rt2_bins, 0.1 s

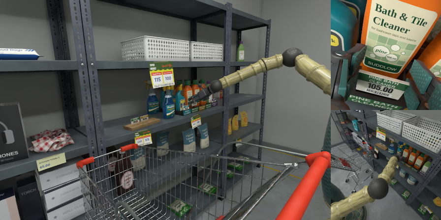R 1041 -179 472, 86 5 -50, 6 -100 0, 64. Base. Camera 90 964 709, 73 -65 -21, -67 -74 -4

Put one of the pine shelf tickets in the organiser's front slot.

0 128 128 128 127 127 128 132 128 128 128
